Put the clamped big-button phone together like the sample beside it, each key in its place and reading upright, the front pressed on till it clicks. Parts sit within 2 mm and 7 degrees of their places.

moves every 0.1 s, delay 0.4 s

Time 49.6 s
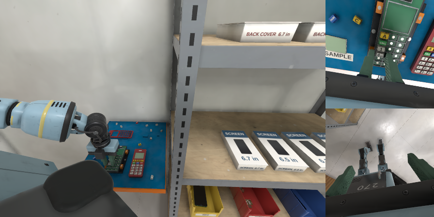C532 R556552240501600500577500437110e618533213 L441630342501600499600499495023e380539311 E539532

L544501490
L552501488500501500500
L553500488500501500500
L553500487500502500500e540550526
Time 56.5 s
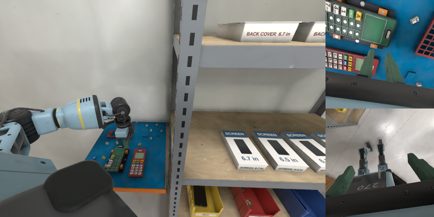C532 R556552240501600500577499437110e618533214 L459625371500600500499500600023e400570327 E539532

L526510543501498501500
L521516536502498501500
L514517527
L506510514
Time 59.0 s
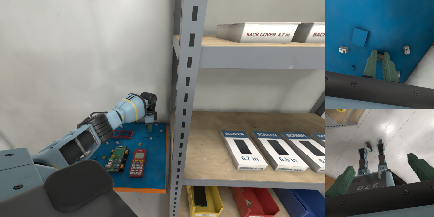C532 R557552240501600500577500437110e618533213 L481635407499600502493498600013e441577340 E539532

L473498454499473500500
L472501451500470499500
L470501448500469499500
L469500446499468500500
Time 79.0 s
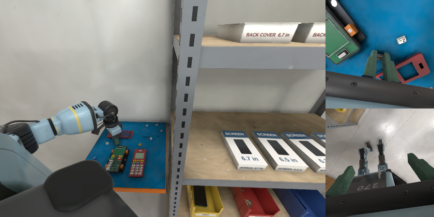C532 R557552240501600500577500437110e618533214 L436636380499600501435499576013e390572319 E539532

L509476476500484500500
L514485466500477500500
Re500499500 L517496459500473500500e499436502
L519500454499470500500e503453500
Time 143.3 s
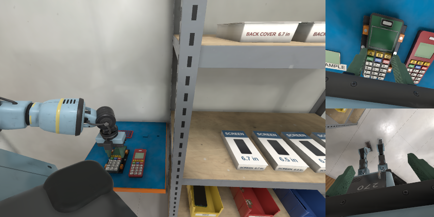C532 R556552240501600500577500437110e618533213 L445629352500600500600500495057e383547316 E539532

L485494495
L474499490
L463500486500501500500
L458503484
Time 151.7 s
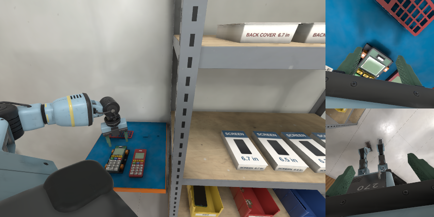C532 R557552240501600500577500437110e618533213 L442627375500600500583499555071e389558321 E539532

L493515528501465501500
L496516518501477500500
L498508508501490500500
hold
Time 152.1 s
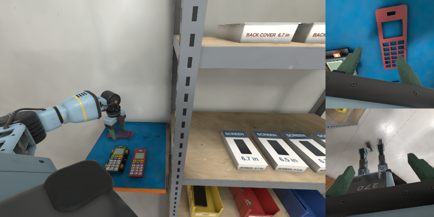C532 R557552240501600500577500437110e618533213 L438627392500600501526499597071e397568326 E539532

hold
hold
L500505500
L500510500
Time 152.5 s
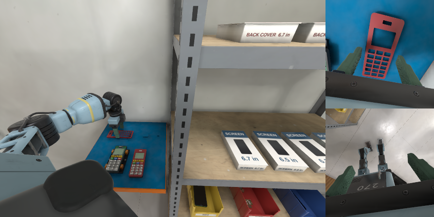C532 R557552240501600500577500437110e618533213 L437632397500600501504499600071e401571328 E539532

L501510500
L501505500
L500502500
hold
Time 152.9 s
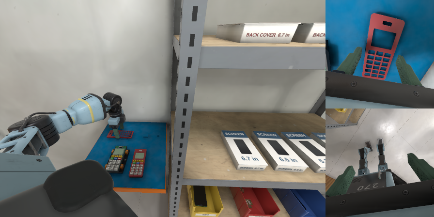C532 R557552240501600500577500437110e618533213 L437634396500600501505499600071e401572328 E539532

hold
hold
L500500500500500500484
hold
hold
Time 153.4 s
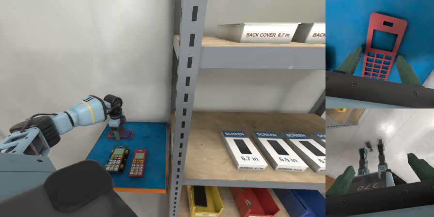C532 R557552240501600500577500437110e618533213 L437635397500600502505498600071e401572328 E539532

hold
L500496500
L500488500500500500495
L501481494500506500500
L503480483500517500500
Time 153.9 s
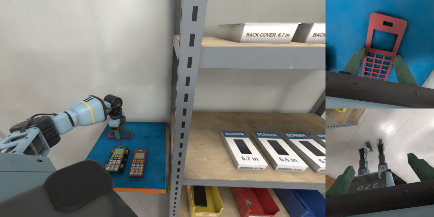C532 R557552240501600500577500437110e618533213 L437635396500600502505498600059e401572328 E539532

L506485470499530500500
L508493459499542500500
L509499453499548500500
L510501451499550500500
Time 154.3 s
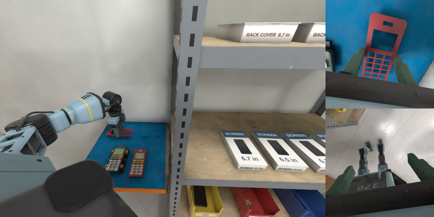C532 R557552240501600500577499437110e618533213 L438628393500600502517498599059e398568326 E539532

L510501451499551500500
L509501450499551500500
L509501455499545500500
L507500465499536500500
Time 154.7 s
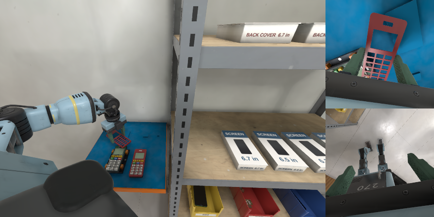C532 R557552240501600500577499437110e618533213 L441627374500600501575499566059e388557320 E539532

L504500478499524500500
L502500491
L501500498500502499500
hold
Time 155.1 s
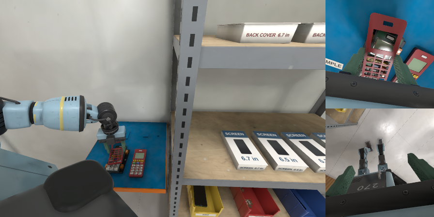C532 R557552240501600500577500437110e618533213 L445627355500600501600500504059e384547316 E539532

hold
hold
L500504501
L500508501
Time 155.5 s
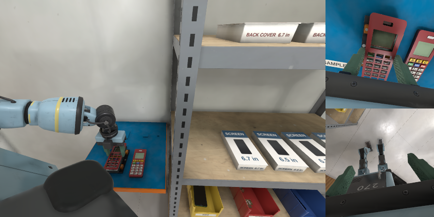C532 R557552240501600500577499437110e618533213 L446627352500600500600500495059e383545316 E539532

L500508500
L500505500
L500503500
L500503500
hold
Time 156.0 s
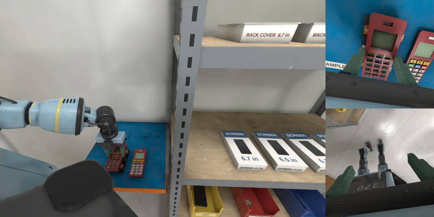C532 R557552240501600500577500437110e618533213 L446629353500600500600500495059e384547316 E539532

hold
hold
L500500500500500500510
L500500500500500500509
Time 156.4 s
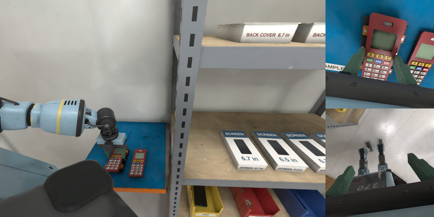C532 R557552240501600500577500437110e618533213 L446631353500600500600500495059e384548316 E539532

hold
hold
L500498500
L500495500
L500494500
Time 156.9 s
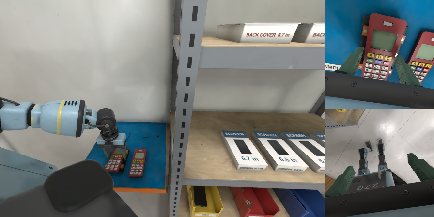C532 R557552240501600500577500437110e618533213 L446631353500600500600500495068e384547316 E539532

hold
L500499500
hold
hold
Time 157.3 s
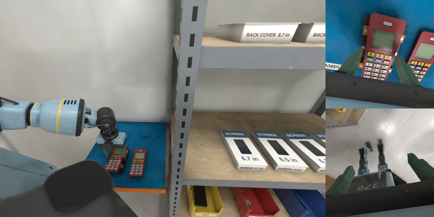C532 R557552240501600500577500437110e618533213 L445629353500600500600500495068e384547316 E539532

L500500500500500500484
hold
hold
hold
L500501499
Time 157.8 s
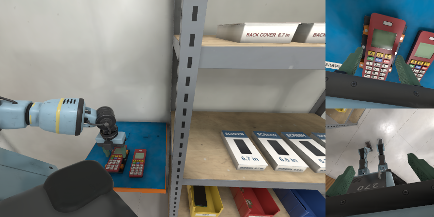C532 R557552240501600500577500437110e618533213 L445629353500600500600500495064e383546316 E539532

L500502499
L500503500
L500504500
L500503500
hold
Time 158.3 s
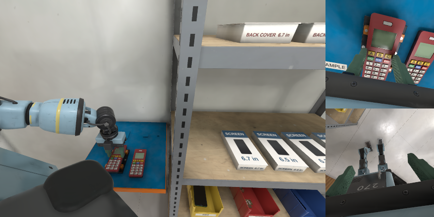C532 R557552240501600500577500437110e618533213 L445629352500600500600500495052e383546316 E539532

hold
L500505500
L500508500
L500510500
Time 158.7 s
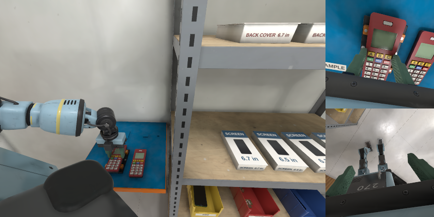C532 R557552240501600500577500437110e618533213 L445630353500600500600500495052e384547316 E539532

L500512500
L500513500
L500514500
hold
L500513500
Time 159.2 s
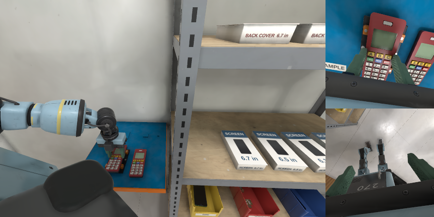C532 R557552240501600500577500437110e618533214 L445630353500600501600500495052e384548317 E539532

L500510500
L500506500
L500504500
L500502500
L500501500
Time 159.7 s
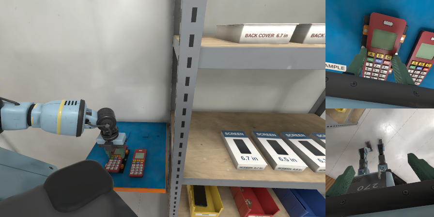C532 R557552240501600500577500437110e618533214 L445630353500600501600500495052e384547317 E539532

hold
hold
L500500500500500500515
L500499500
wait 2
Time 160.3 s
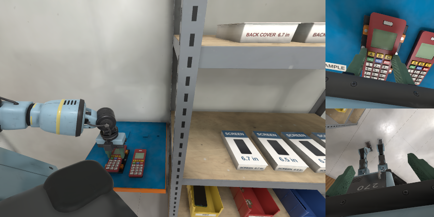C532 R557552240501600500577500437110e618533213 L445630352500600500600500495052e384547316 E539532

L500502500
L500505500
hold
hold
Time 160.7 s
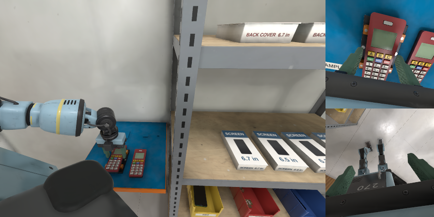C532 R557552240501600500577500437110e618533213 L445630352500600500600500495067e384547316 E539532

hold
L500500500500500500489
hold
hold
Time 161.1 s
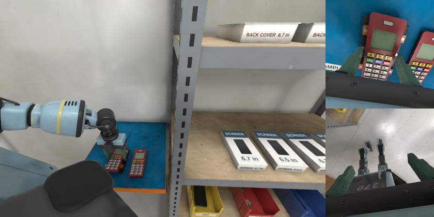C532 R557552240501600500577500437110e618533213 L446631352500600500600500495067e384547316 E539532

L500500500500500500495
hold
L500499500
hold
